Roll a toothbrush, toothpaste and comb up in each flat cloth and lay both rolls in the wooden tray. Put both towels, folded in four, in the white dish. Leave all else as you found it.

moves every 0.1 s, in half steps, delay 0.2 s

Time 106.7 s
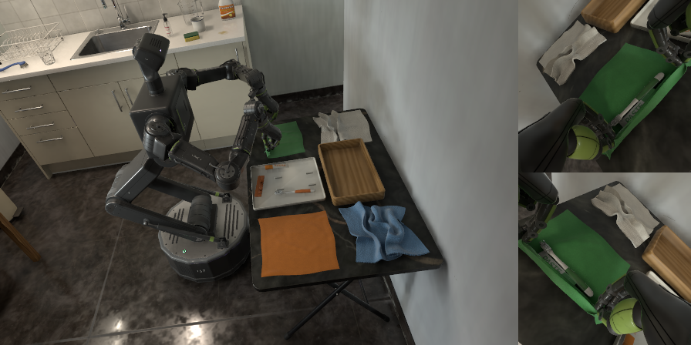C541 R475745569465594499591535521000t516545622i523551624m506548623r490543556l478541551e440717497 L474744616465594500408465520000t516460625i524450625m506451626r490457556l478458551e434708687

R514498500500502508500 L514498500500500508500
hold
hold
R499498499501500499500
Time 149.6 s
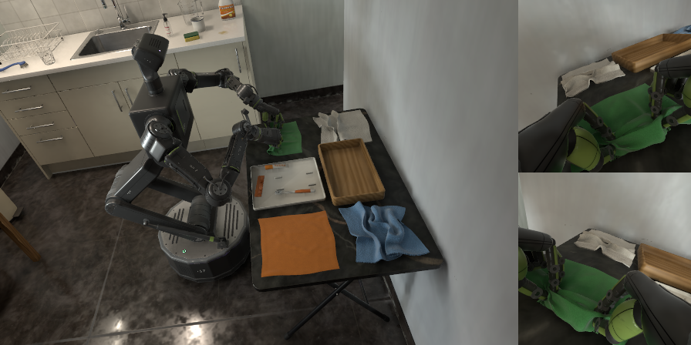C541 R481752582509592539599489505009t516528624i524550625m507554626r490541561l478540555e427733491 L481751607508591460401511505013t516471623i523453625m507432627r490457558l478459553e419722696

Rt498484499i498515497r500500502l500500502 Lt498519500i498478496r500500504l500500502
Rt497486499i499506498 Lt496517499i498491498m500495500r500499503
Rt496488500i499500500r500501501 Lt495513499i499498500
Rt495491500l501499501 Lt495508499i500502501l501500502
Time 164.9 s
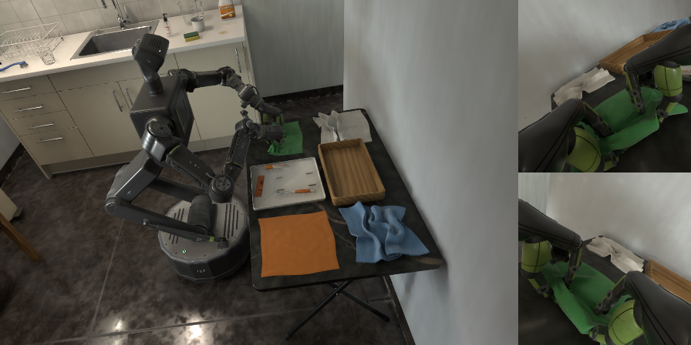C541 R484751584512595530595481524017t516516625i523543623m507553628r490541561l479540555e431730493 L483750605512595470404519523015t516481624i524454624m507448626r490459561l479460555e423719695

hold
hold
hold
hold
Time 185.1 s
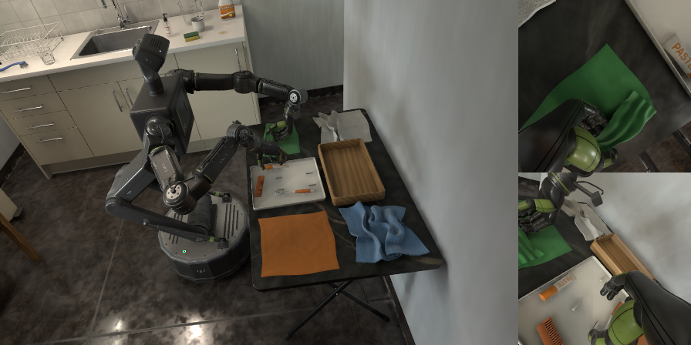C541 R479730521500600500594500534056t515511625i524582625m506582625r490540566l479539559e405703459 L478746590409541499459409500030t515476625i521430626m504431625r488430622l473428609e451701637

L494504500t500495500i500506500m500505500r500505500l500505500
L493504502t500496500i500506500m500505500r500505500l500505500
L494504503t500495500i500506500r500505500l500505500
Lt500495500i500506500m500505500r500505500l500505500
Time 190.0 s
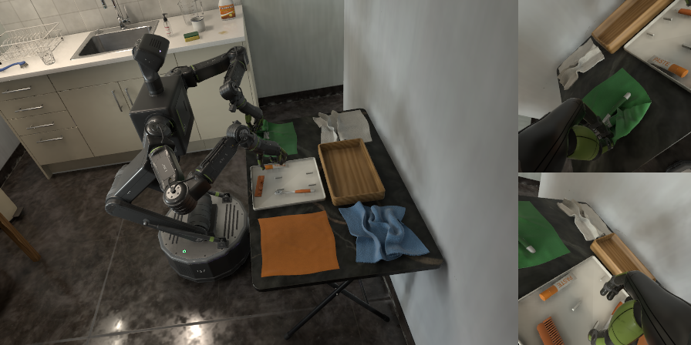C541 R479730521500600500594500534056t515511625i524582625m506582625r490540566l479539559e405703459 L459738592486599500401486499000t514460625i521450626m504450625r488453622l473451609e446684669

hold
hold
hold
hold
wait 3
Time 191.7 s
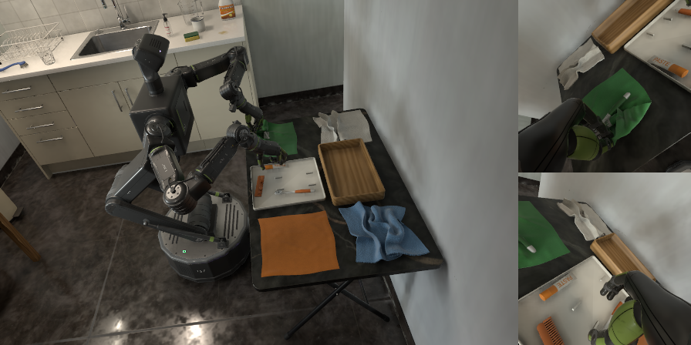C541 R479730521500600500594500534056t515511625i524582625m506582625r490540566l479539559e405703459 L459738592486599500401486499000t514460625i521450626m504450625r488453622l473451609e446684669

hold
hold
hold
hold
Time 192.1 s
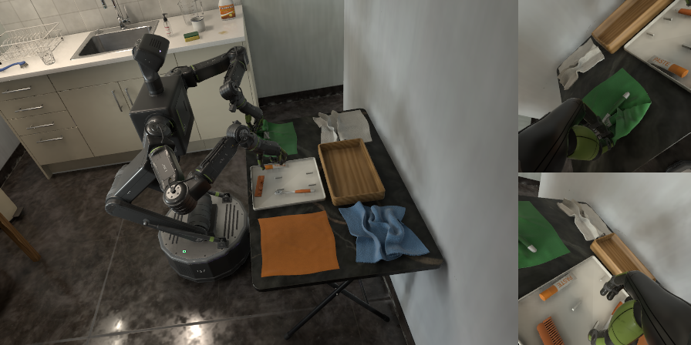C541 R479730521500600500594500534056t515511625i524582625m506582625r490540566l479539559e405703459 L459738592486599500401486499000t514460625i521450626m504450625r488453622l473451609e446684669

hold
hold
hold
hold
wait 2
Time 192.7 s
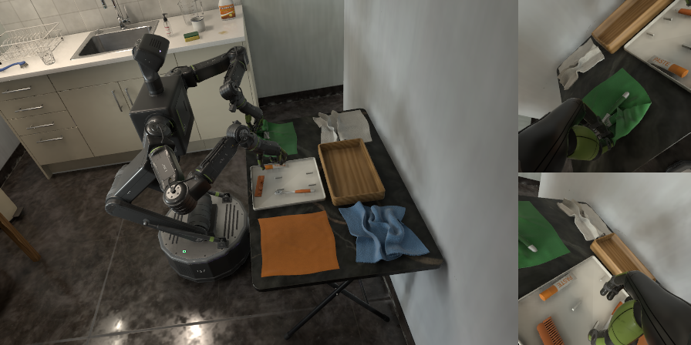C541 R479730521500600500594500534056t515511625i524582625m506582625r490540566l479539559e405703459 L459738592486599500401486499000t514460625i521450626m504450625r488453622l473451609e446684669

hold
hold
hold
hold
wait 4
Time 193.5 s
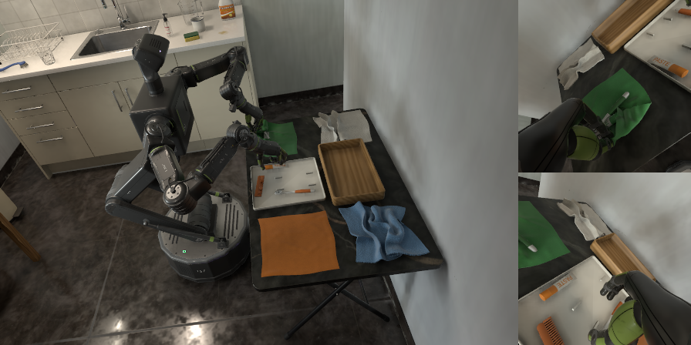C541 R479730521500600500594500534056t515511625i524582625m506582625r490540566l479539559e405703459 L459738592486599500401486499000t514460625i521450626m504450625r488453622l473451609e446684669

hold
L482508502501500487500
L465518502502500477500
L460520501499500475500
L466520501499500475500
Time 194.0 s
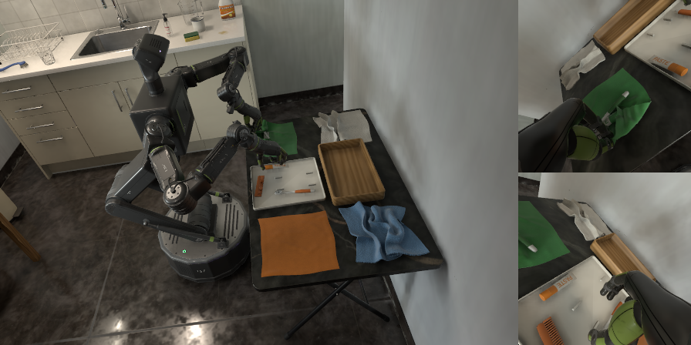C541 R479730521500600500594500534056t515511625i524582625m506582625r490540566l479539559e405703459 L456740592494600501400494499000t514460625i521450626m504450625r488453622l473451609e447685668

L473522499499500480500
L477524501500500486500e508512471
L482524502501500487500e508506471
L483522501501500484500e510500469
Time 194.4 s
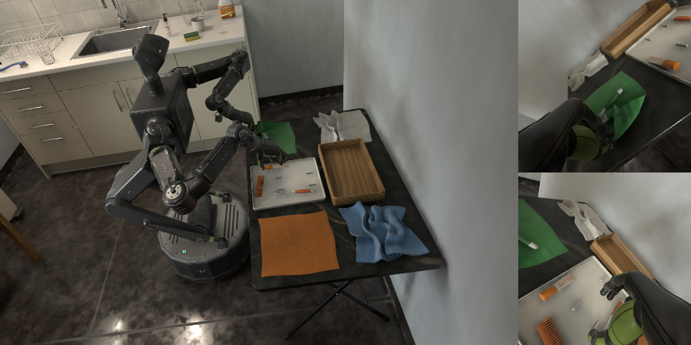C541 R479730521500600500594500534056t515511625i524582625m506582625r490540566l479539559e405703459 L450745592509600500400509499000t514460625i521450626m504450625r488453622l473451609e449688662

L486516500500500486500e509494470
L490510502501500487500e508492471
L494506503t502493497i500502499m500498500r499495500l499495500e504494481
L497502503500500497500t501504499i501491501m500489500r500488500l498487501e501502496
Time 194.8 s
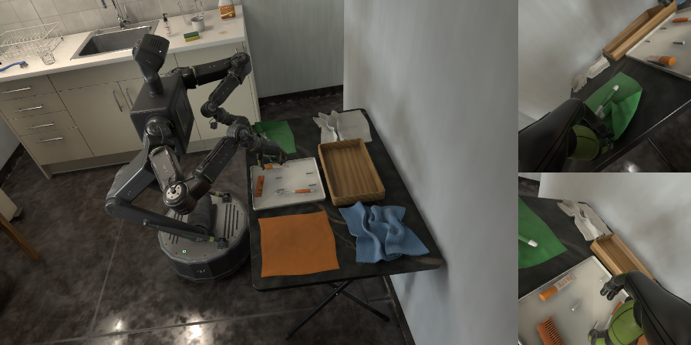C541 R479730521500600500594500534056t515511625i524582625m506582625r490540566l479539559e405703459 L448749592520598500402520499000t514460625i521450626m504450625r488453622l473451609e451687655

L499498501t501512499i500484501m500487500r499483501l499482500e500504500
Lt501513500i500483501m500489500r500484500l500485500
Li500487499m500491500l501492499
Lt500504500i500495498r501495499l501496499
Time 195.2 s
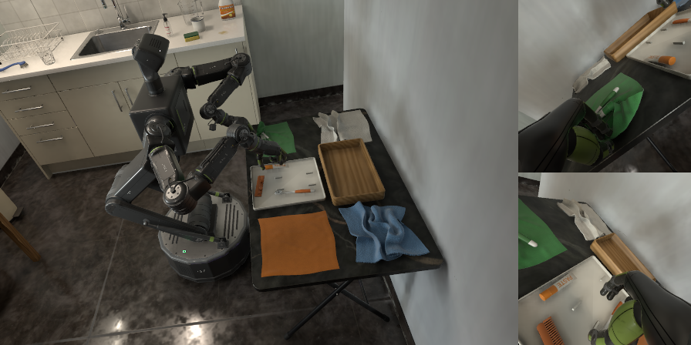C541 R479730521500600500594500534056t515511625i524582625m506582625r490540566l479539559e405703459 L448750592521598500402521499016t515469624i521438627m504438625r487438622l472434610e451687655

hold
hold
hold
hold
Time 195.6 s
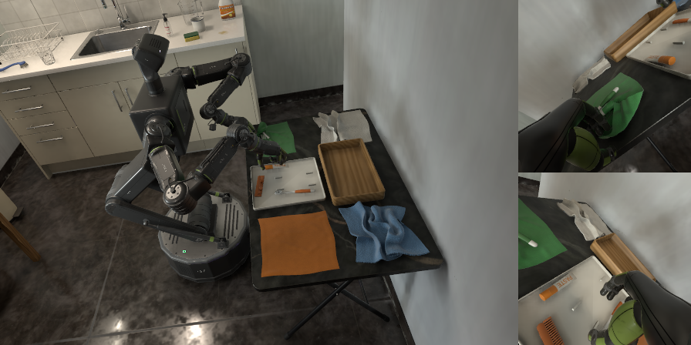C541 R479730521500600500594500534056t515511625i524582625m506582625r490540566l479539559e405703459 L448750592521598500402521499025t515473624i521433625m504433625r488433621l473431609e451687655

hold
hold
hold
hold
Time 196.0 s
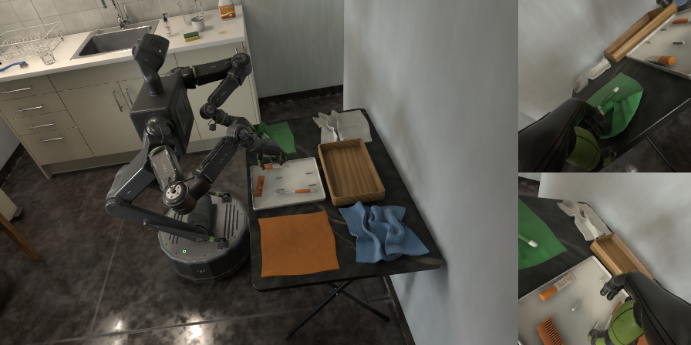C541 R479730521500600500594500534056t515511625i524582625m506582625r490540566l479539559e405703459 L448750592521598500402521499025t515473624i521433625m504433625r488433621l473431609e451687655

hold
L494478503499500507500e497466509
L493460504499500513500e492440514
L496454507499500516500e487446526
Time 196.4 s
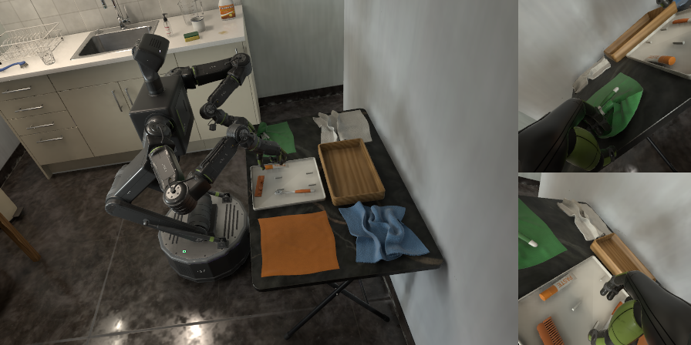C541 R479730521500600500594500534056t515511625i524582625m506582625r490540566l479539559e405703459 L448748592519598500402519499025t515473624i521433625m504433625r488433621l473431609e450685655

L497458509501502517500e485464536
L503462517500508514500e480472553
L509464528499514513500
L517464541500516511500
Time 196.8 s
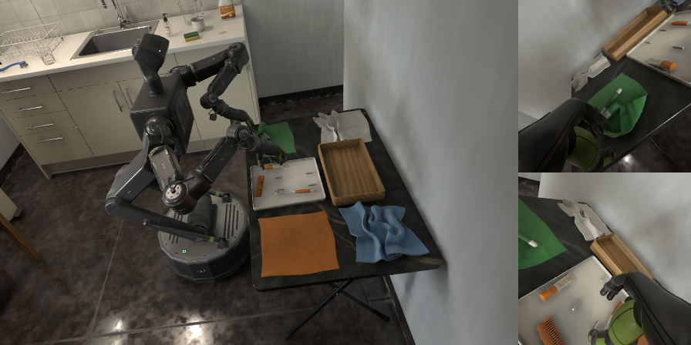C541 R479730521500600500594500534056t515511625i524582625m506582625r490540566l479539559e405703459 L447739594508600500400508502025t515473624i521433625m504433625r488433621l473431609e447675664

L524466553500518511500e449502601
L532470566500518511500
L538474577499516513500
L546474585500516511500
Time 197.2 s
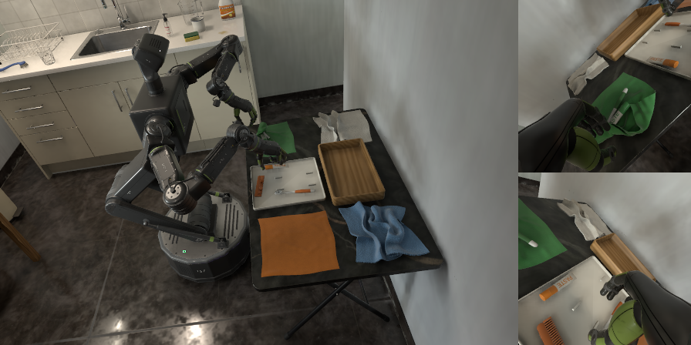C541 R479730521500600500594500534056t515511625i524582625m506582625r490540566l479539559e405703459 L452732605498600500401499515025t515473624i521433625m504433625r488433621l473431609e436674685

L546476585499516510500
L529484557499512504500
hold
L500500500
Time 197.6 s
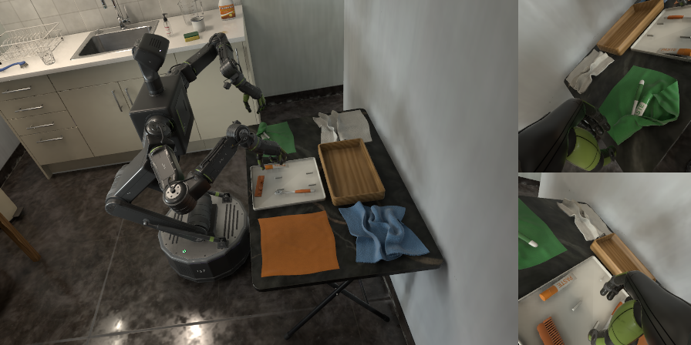C541 R479730522500600500594500534056t515511625i524582625m506582625r490540566l479539559e405703459 L461728621492600499404492525025t515473624i521433625m504433625r488433621l473431609e420677702

hold
hold
hold
hold
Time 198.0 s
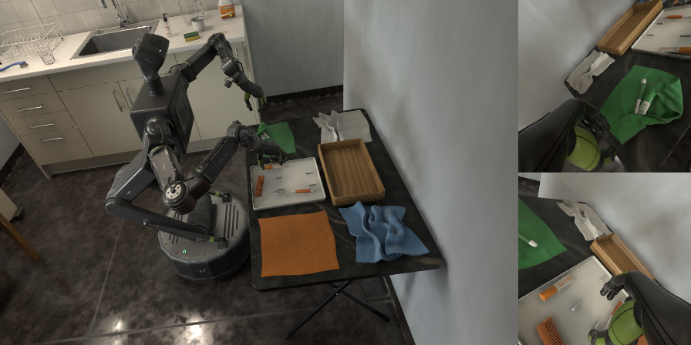C541 R479730521500600500594500534056t515511625i524582625m506582625r490540566l479539559e405703459 L461728621492600500404492526025t515473624i521433625m504433625r488433621l473431609e420677702

L497500500
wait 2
L499498501
hold
R501498523500498500500t500511500i500488500m500488500
R502500562500496500500
R504502592500494500500t500501500i500499500m500499500
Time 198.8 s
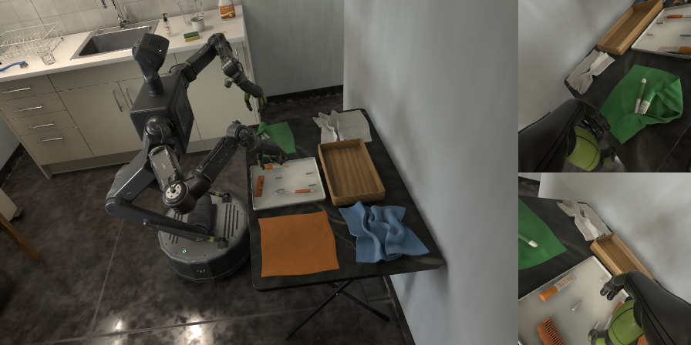C541 R479730523500600500594500535052t515513625i524580626m506580625r490540566l479539559e407703460 L461728621492600500404492526025t515473624i521433625m504433625r488433621l473431609e421678702

R504504597499494499500t500506499i500498500m500499500r500500499l500500499
R503506593499494499500t500503500i500498500m500498500r499500500l501500500
R501508589500494500500t500504500m500496500e561512552
R503510585500494500500t500504499i500495499m500496499r500501498l500500498
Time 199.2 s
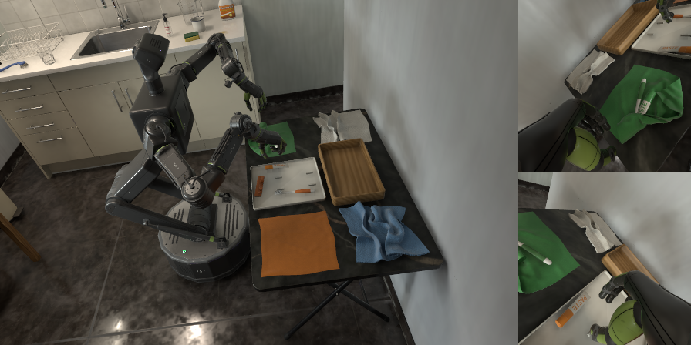C541 R480732543500600500592500539037t515522624i524573626m506573625r490540565l479539559e422708470 L461728621492600500404492526025t515473624i521433625m504433625r488433621l473431609e421678702

R501512583500492500500t500502500i500498500m500499500r500500501l500500501
R500514582501492499500t500501500i501500500l500500501
R500516579501494499500t500499500i500501500
R501522575500494500500t500499500
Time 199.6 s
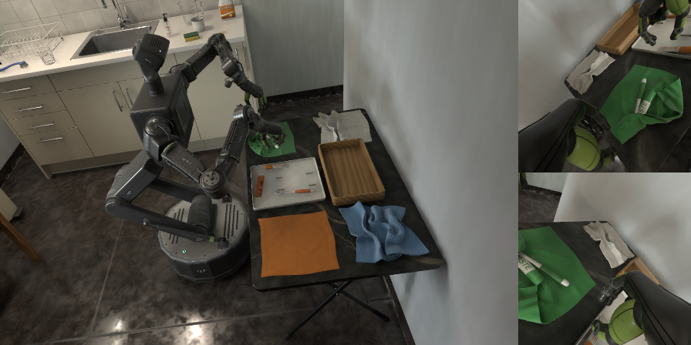C541 R481734562500600500590500544031t515524624i524569625m506571625r490540566l479539559e433711482 L461728621492600500404492526025t515473624i521433625m504433625r488433621l473431609e420678702

R501528572
R498536569500496500500
R498546567501494499500
R497538550
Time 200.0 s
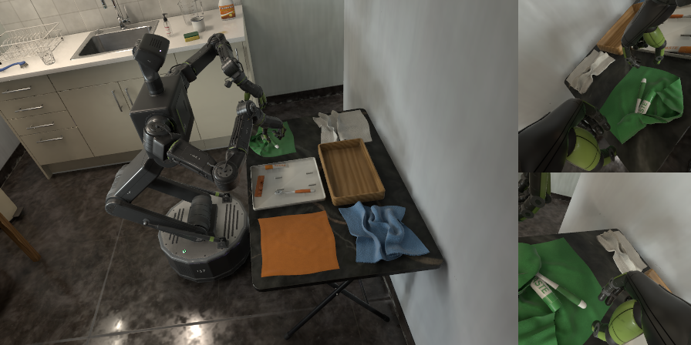C541 R481741578500600499588501547032t515524624i524570625m506571625r490540566l479539560e440715495 L461728621492600500404492526025t515473624i521433625m504433625r488433621l473431609e420678702

R496516521 L499498499501500501500
R497500503
hold
hold
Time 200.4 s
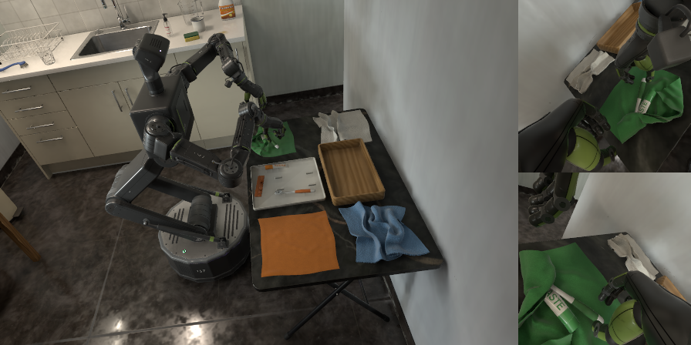C541 R481746585500600500587500549032t515523624i524570625m506571625r490540566l479539560e441719500 L461728621491600500404491526025t515473624i521433625m504433625r488433621l473431609e421678702

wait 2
R500498497
hold
R498498496
hold
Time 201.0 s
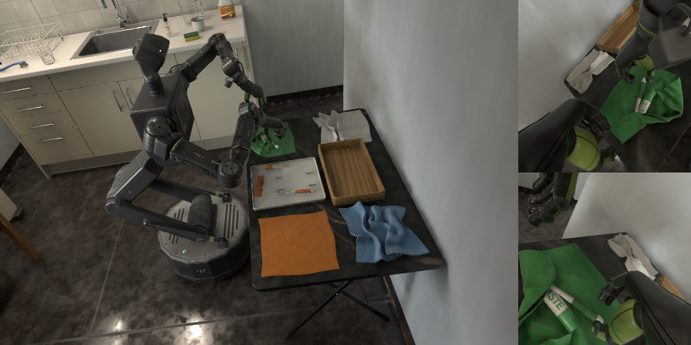C541 R481746585500600500587500549032t515523624i524570625m506571625r490540566l479539560e441719500 L461728621491600500404491526025t515473624i521433625m504433625r488433621l473431609e421678702

hold
R497510500
R499524499
R499530499e494508497
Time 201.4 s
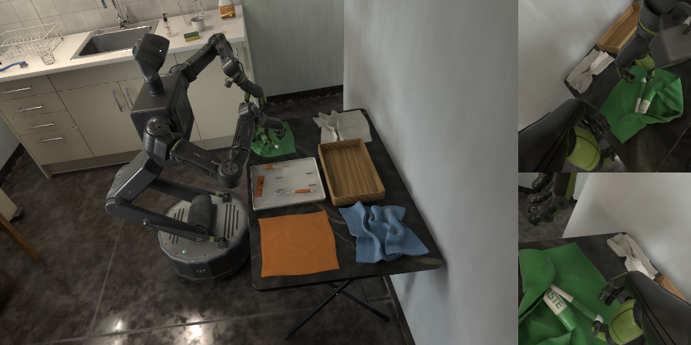C541 R481747584500600500587500549032t515523624i524570625m506571625r490540566l479539560e441719499 L461728621491600500404491526025t515473624i521433625m504433625r488433621l473431609e421678702

R499526499
R499514499
hold
hold
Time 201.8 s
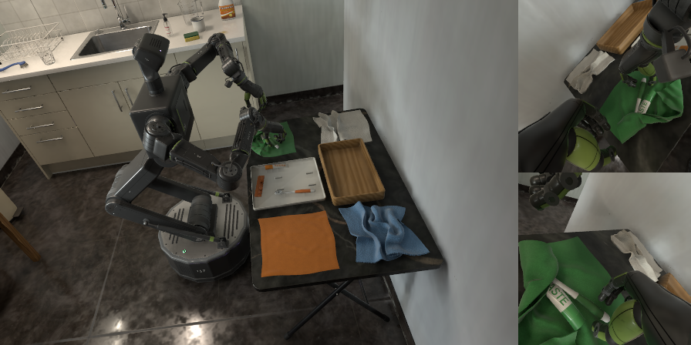C541 R481753584500600500587500549032t515523624i524570625m506571625r490540566l479539560e439721499 L461728621491600500404491526025t515473624i521433625m504433625r488433621l473431609e421677702

hold
hold
hold
Rt500504500i500496500m500496500
hold
